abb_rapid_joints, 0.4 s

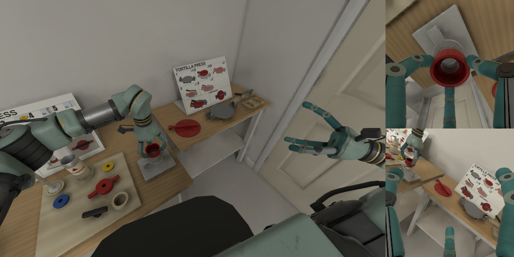R joints 1 127 -81 122 27 99 72, 277 -440 270, 79 60 -7, 60 -80 -4, 142, tips 0 -82 147, 71 41 147, -71 41 147. L joints 86 12 -86 88 -131 113 51, 504 1 106, -1 0 -100, 97 23 -1, 56, tips 0 36 146, 31 -18 146, -31 -18 146. Torso joints 344. Base. Camera 102 -32 575, 68 -25 -69, -35 -94 0
T_ROB_R: MoveAbsJ [1.3,127.4,-81.0,121.7,26.5,98.8,71.8], vmax, fine, tool0;
T_ROB_R: g_MoveTo 142.1;
T_ROB_R: Set_thumb [0.0,-81.8,146.7];
T_ROB_R: Set_index [70.7,40.8,146.7];
T_ROB_R: Set_middle [-70.7,40.8,146.7];
T_ROB_L: MoveAbsJ [85.6,12.2,-86.4,87.7,-131.2,112.8,51.4], vmax, fine, tool0;
T_ROB_L: g_MoveTo 55.9;
T_ROB_L: Set_thumb [0.0,35.9,146.0];
T_ROB_L: Set_index [31.0,-17.8,145.9];
T_ROB_L: Set_middle [-31.2,-18.2,146.0];
Set_torso [344.4];
Set_base [0.0,0.0,0.0];

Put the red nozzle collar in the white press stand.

T_ROB_L: MoveAbsJ [85.0,12.4,-86.6,88.3,-131.6,112.5,52.1], vmax, fine, tool0;
T_ROB_L: g_MoveTo 41.2;
T_ROB_L: Set_thumb [0.0,23.3,142.3];
T_ROB_L: Set_index [14.0,-9.7,140.8];
T_ROB_L: Set_middle [-15.0,-9.2,140.3];
Set_base [0.0,0.1,0.0];
